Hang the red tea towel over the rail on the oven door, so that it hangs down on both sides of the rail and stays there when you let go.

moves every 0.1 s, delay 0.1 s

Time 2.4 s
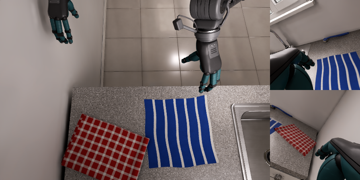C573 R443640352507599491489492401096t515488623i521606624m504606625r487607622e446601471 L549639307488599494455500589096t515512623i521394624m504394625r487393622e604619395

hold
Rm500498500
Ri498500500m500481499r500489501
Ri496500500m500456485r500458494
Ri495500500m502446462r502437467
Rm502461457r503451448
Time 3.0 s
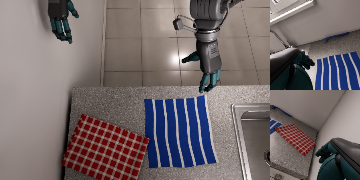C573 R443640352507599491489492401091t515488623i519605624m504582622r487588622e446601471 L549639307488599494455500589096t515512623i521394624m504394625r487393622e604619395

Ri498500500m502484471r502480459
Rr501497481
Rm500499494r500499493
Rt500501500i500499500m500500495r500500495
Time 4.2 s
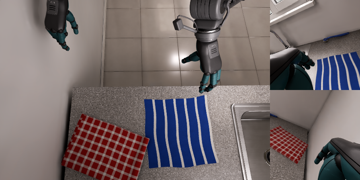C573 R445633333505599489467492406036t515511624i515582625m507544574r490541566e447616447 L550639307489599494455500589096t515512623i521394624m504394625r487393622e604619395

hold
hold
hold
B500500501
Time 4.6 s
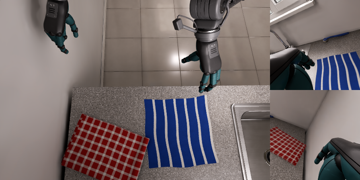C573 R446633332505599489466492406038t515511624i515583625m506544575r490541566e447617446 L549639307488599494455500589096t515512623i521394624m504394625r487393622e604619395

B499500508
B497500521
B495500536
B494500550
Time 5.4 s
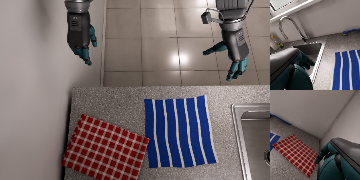C573 R468633321507599491486492401038t515510624i515583625m506544575r490541566e445617435 L574639318490599492437500578096t515512623i521394624m504394625r487393622e609619413

B490502581
B491502578
R500500500500500500500 B492503573
R500499500 B493503565
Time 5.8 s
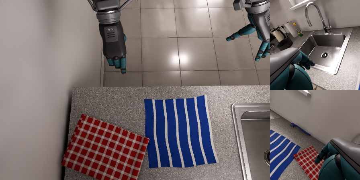C573 R497633314509599493511492401038t515510624i515583625m506544575r490541566e448617417 L601639337492599489420500560096t515512623i521394624m504394625r487393622e611619440

B495503555
B496502542
B498501528
B499501513
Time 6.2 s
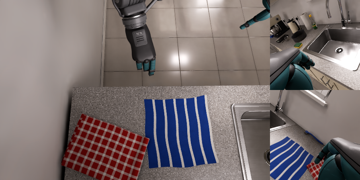C573 R512633313510599494523492403038t515510624i515583625m506544575r490541566e451617410 L613639348494599488413500550096t515512623i521394624m504394625r487393622e610619451

hold
hold
hold
hold
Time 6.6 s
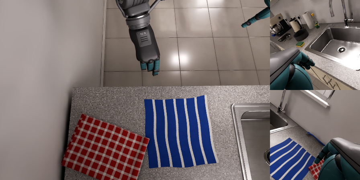C573 R513633313510599494524492403038t515510624i515583625m506544575r490541566e451617409 L614639349494599488413500549096t515512623i521394624m504394625r487393622e610619453

hold
R500499497500502499500e499500497 L499499500499502500500
R499497494499505498500e497500494 L498498499498505500500
R498494488498510497500e499501490 L496496499497509499500
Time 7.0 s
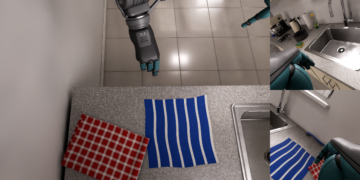C573 R513632312511599493521491403038t515510624i515583625m506544575r490541566e451617408 L614639349494599487414501551096t515512623i521394624m504394625r487393622e611619454

R498492483497514496500e506504490 L494494498495513498500
R498491479497516495500e510505487 L493492498494516498500
R498491478497517495500e510505485 L493492497494517499500
R497489476496518495500e513506485 L493492497494517499500
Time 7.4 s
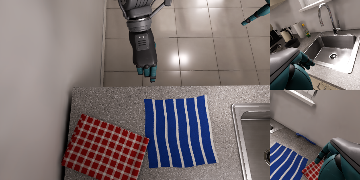C573 R513629304515598487500487401038t515510624i515583625m506544575r490541566e453619403 L611636348493598482426507567096t515512623i521394624m504394625r487393622e615618459

R497489476496519495500e513505483 L493492497493517498500
R498490477496519494500e511505481 L493492497493518498500
R497490477496518494500e515505482 L492492497493518499500
R497490477496518495500e521506484 L493491497493518499500
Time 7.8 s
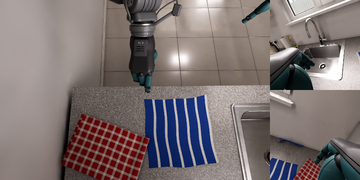C573 R512624294519595477473482405038t515510624i515583625m506544575r490541566e459621396 L608633346490596475445516582096t515512623i521394624m504394625r487393622e621616464

R498490477497518495500e519504481 L494491497493518498500
R498490477497518495500e514502477 L493492497493518498500
R498490476496519495500e514502476 L493492496493517499500
R498490477496519494500e514501475 L493492497494517499500
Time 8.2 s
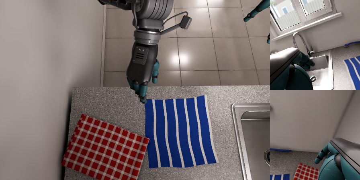C573 R511621285519593469452481414038t515510624i515583625m506544575r490541566e464622390 L605630345486594469464524590096t515512623i521394624m504394625r487393622e627613467

R498490477496518494500e512499474 L493492497494518498500
R497489476496518495500e516498475 L492492496494518498500
R498490476496518495500e523498477 L493492496493518499500
R499490477497518494500e526498478 L494492497493518499500
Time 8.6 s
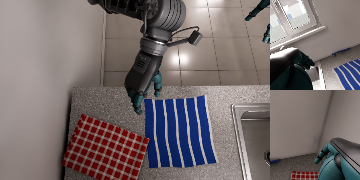C573 R510616274516589458428481433038t515510624i515583625m506544575r490541566e472622378 L601626343480591465491534594096t515512623i521394624m504394625r487393622e636606468

R499490477497518494500e520495475 L494492497493518499500
R498490477496519495500e514492471 L493492496494518498500
R498490476496519495500e516491472 L493492496494518498500
R498490476496518495500e522491475 L493492497494518499500
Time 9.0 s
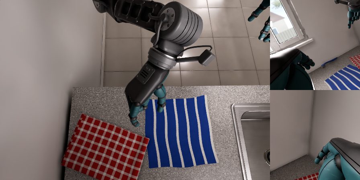C573 R509612265511586450412485455038t515510624i515583625m506544575r490541566e480619367 L598623342473589463515542589096t515512623i521394624m504394625r487393622e645598466

R499490476497518494500e526490476 L494492497493517499500
R498490476497518494500 L494492496493517499500
R498490476496519494500 L493492496494518498500
R498489476496519495500 L494492496494518498500
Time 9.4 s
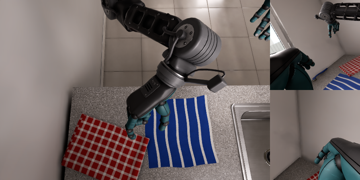C573 R508608256506583445403490476038t515510624i515583625m506544575r490541566e487616360 L596620340466586462534549581096t515512623i521394624m504394625r487393622e650592463

R499490477496518495500 L493492496494518498500
R498490478497517495500 L492491496493518499500
R499491480497516495500 L492491496493518499500
R499493484498512496500 L493492496494517499500
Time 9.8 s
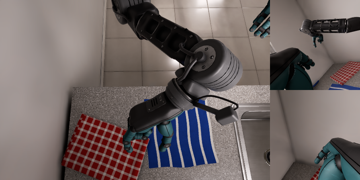C573 R507604247497580440400497501038t515510624i515583625m506544575r490541566e497609351 L593616339459584463553554565096t515512623i521394624m504394625r487393622e651590457

R500496490498508497500 L493493496495515498500
R500498495 L495494497496512499500
L497497499497508499500
L499499500
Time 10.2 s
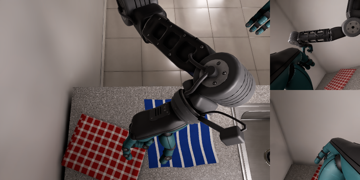C573 R507602243494579439401500511038t515510624i515583625m506544575r490541566e502604346 L591614338454582466566557549096t515512623i521394624m504394625r487393622e647593451

L499500500
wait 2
R499501500 L500501500
R500504500e498503499 L500504500e501502500
R500508500e498508499 L500508500e501506500
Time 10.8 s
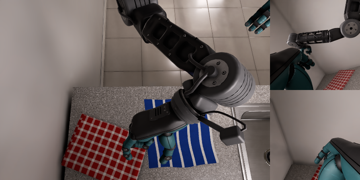C573 R507602243494579439401500510038t515510624i515583625m506544575r490541566e502604346 L590614338454582466566557548096t515512623i521394624m504394625r487393622e647593450

R500513500e499513499 L500512500e501512500
R500516500e500517500 L500515500e500516500
R500520500e500520500 L500520500e500520500
R500524500e500522501 L500524500e499523500
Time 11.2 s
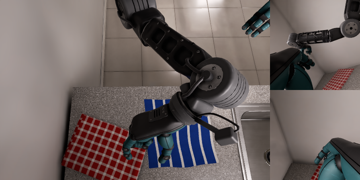C573 R507608243494579439401500510038t515510624i515583625m506544575r490541566e501611345 L590619338454582466566557548096t515512623i521394624m504394625r487393622e647599450

R500528500e500524502 L500528500e498524501
R500527500e500523502 L500526500e499524500
R500523500e500523500 L500524500e500523500
R500522500e500523500 L500522500e500523500
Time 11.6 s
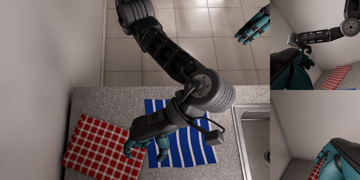C573 R507617243494579439401500510038t515510624i515583625m506544575r490541566e501618346 L590629338454582466566557548096t515512623i521394624m504394625r487393622e647607450

R500522500e500523500 L500523500e500523500
R500524501e500523500 L500523500e500523500
R500524500e500523500 L500524500e500523500
R500522500e500522500 L500522500e500522500
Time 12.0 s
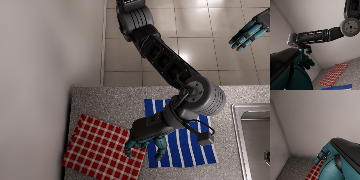C573 R507626243494579439401500510038t515510624i515583625m506544575r490541566e501627346 L590638338454582466566557548096t515512623i521394624m504394625r487393622e647616450

R500520500e500521499 L500521500e500521500
R500520500e500521499 L500520500e501521500
R500523500e500522500 L500522500e500522500
R500523500e500522500 L500522500e500522500
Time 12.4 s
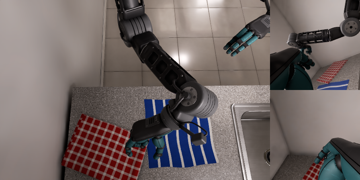C573 R507636243494579439401500510038t515510624i515583625m506544575r490541566e501638346 L590648338454582466566557548096t515512623i521394624m504394625r487393622e647627450

R500522500e500522500 L500522500e500522500
R500520500e500522499 L500521500e501522500
R500522500e500523500 L500522500e500523500
R500522500e500522500 L500522500e500523500
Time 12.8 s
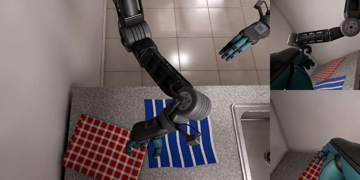C573 R507645243494579439401500510038t515510624i515583625m506544575r490541566e501647346 L590656338454582466566557548096t515512623i521394624m504394625r487393622e647636450

R500524500e500522500 L500523500e500523500
R500522500e500522500 L500522500e500522500
R500522500e500522500 L500523500e500522500
R500521500e501521500 L500521500e500521500
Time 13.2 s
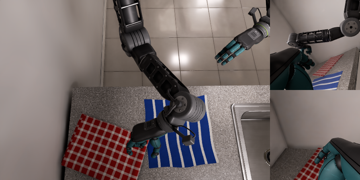C573 R507653243494579439401500510038t515510624i515583625m506544575r490541566e501654346 L590664337454582466566557548096t515512623i521394624m504394625r487393622e647643450

R500521500e501521500 L500521500e500521500
R500521500e500521500 L500521500e500521500
R500521500e500521500 L500521500e500522500
R500521500e500521499 L500521500e500521500
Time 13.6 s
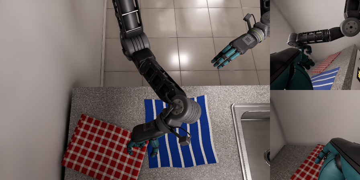C573 R507661243494579439401500510038t515510624i515583625m506544575r490541566e501662346 L590673337454582466566557548096t515512623i521394624m504394625r487393622e647651450

R500521500e500521499 L500521500e501521500
R500522500e500522500 L500522500e501522500
R500523500e500523500 L500522500e500523500
R500523500e500523500 L500522500e500523500
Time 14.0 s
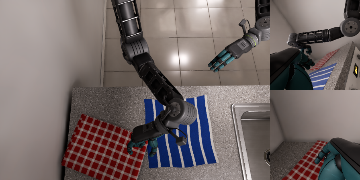C573 R507670243494579439401500510038t515510624i515583625m506544575r490541566e501671346 L590682337454582466566557548096t515512623i521394624m504394625r487393622e647660450

R500520500e500522499 L500520500e501522500
R500517500e501521498 L500517500e502520500
R500512500e501516498 L500513500e502516500
R500508500e500510499 L500509500e501510500
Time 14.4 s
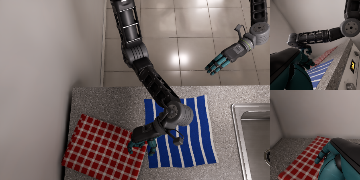C573 R507679243494579439401500510038t515510624i515583625m506544575r490541566e501682346 L590690338454582466566557548096t515512623i521394624m504394625r487393622e647670450

hold
hold
hold
R497509493500501501500
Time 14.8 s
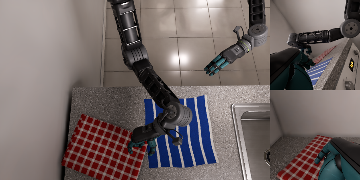C573 R507680243494579439401500510038t515510624i515583625m506544575r490541566e501683345 L590692338454582466566557548096t515512623i521394624m504394625r487393622e648671450

R494518484
R491527474501502502500
R490531471
R491532477500501502500
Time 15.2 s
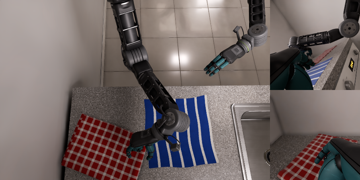C573 R505686238492579439401499512038t515510624i515583625m506544575r490541566e501681343 L590692338454582466566557548096t515512623i521394624m504394625r487393622e647671450

R494530487
R498525496
R500519499e494502500
R501510500e494501499
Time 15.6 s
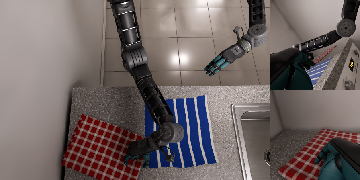C573 R502698231490579439401497513038t515510624i515583625m506544575r490541566e501679341 L590692338454582466566557548096t515512623i521394624m504394625r487393622e647671450

R499504500
hold
hold
hold
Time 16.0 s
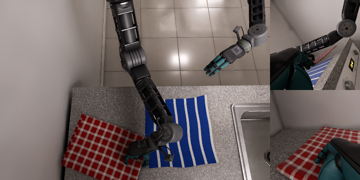C573 R502700231490579439401497512038t515510624i515583625m506544575r490541566e499679341 L590692338454582466566557548096t515512623i521394624m504394625r487393622e647671450

R501501500
R501503500500501499500
R501505500
R500505500
R500506500
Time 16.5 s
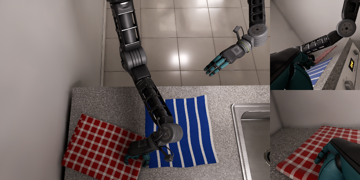C573 R503701231490579439401498513038t515510624i515583625m506544575r490541566e499679341 L590692338454582466566557548096t515512623i521394624m504394625r487393622e647671450

R500507500
R500507500
R500500500
Rt499500500
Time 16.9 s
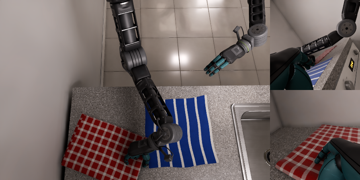C573 R503703231490578439401498513038t516510624i516584625m506544575r490541566e499679341 L590692337454582466566557548096t515512623i521394624m504394625r487393622e647671450

Ri499499500
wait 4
R500501501
R500502501
hold
R500503500t500503500i500496500
Rt500505500i500495500
Ri500495500
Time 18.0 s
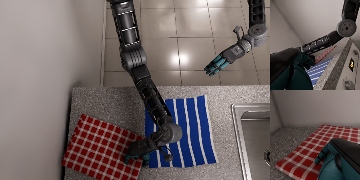C573 R503703231490579439401498513038t516510624i515583625m506544575r490541566e499679341 L590692337454582466566557548096t515512623i521394624m504394625r487393622e647671450

Rt499504500i500495500
Rt499504500i500495500
hold
Rt499504500i499500500
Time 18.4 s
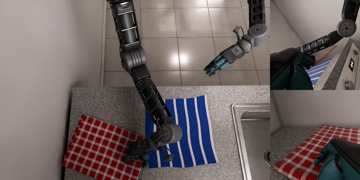C573 R502703231490579439401497513032t516514625i515579625m506544575r490541566e499679341 L590692337454582466566557548096t515512623i521394624m504394625r487393622e647671450

Rt499504500
Rt499504500
R500503501t499504500
Rt499505500
hold
Rt499505500
